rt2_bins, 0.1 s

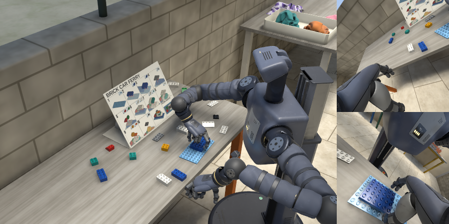R 333 -119 43, 1 0 -100, -79 61 -1, 70, tips 15 4 124, 24 89 125, 6 89 124, -10 43 57, -22 41 51. L 385 309 136, 0 1 -100, -89 45 0, 80, tips 15 0 124, 24 -95 126, 6 -95 125, -10 -40 66, -21 -39 59. Base. Camera 603 1228 1177, -8 -82 -57, -100 9 0

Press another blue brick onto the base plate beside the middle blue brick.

0 130 115 138 128 129 118 46 128 128 128 128 127 128 128 127 128 128 128 130 129 127 131 133 107 123 128 128 121 43 128 128 128 128 128 128 128 128 128 128 128 128 128 128 128 128 128 128
